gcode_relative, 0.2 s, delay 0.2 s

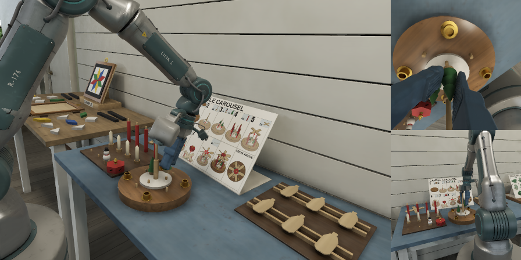R 423 -193 104, -22 22 -95, -97 -19 18, 21. Base. Camera -133 -573 442, 84 44 -31, 48 -87 7

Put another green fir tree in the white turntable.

G91 G1 X1.6 Y1.9 Z-12.2 A0.3 B0.7 C0.1 S0.0
